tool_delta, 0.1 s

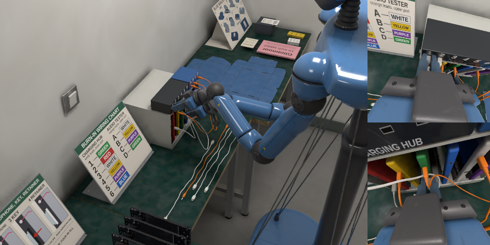R 8 1280 1691, -73 59 33, 42 0 91, 11. L -40 1157 1586, -73 60 33, 41 0 91, 11. Base. Camera 1395, 0 62 79, 100 1 0

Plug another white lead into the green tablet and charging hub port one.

R501500501500501500515 L500501501499500499515 B501500500
